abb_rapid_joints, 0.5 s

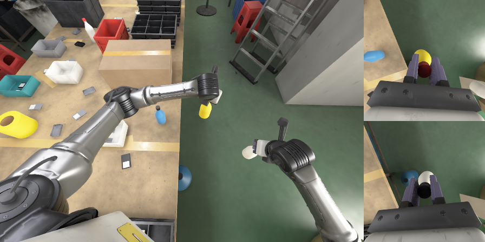R joints 48 36 -55 114 -134 87 36, 528 -138 346, 41 19 -89, 42 -91 0, 25. L joints 59 29 -61 99 40 -93 -120, 606 143 371, 46 4 -89, 8 -100 0, 25. Torso joints 503. Base. Camera 214 35 883, 38 25 -89, 55 -83 0
T_ROB_R: MoveAbsJ [47.9,36.4,-54.8,114.1,-134.3,86.9,35.5], vmax, fine, tool0;
T_ROB_R: g_MoveTo 24.7;
T_ROB_L: MoveAbsJ [59.0,29.4,-60.6,99.1,40.2,-92.5,-120.2], vmax, fine, tool0;
T_ROB_L: g_MoveTo 24.7;
Set_torso [503.0];
Set_base [0.0,0.0,0.0];

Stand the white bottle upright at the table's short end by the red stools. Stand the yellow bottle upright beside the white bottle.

T_ROB_R: MoveAbsJ [47.9,36.3,-54.8,114.1,-134.4,87.0,35.6], vmax, fine, tool0;
T_ROB_R: g_MoveTo 0.8;
T_ROB_L: MoveAbsJ [58.9,29.5,-60.5,99.3,40.2,-92.5,-120.2], vmax, fine, tool0;
T_ROB_L: g_MoveTo 0.3;
Set_base [-84.9,-52.4,-18.3];
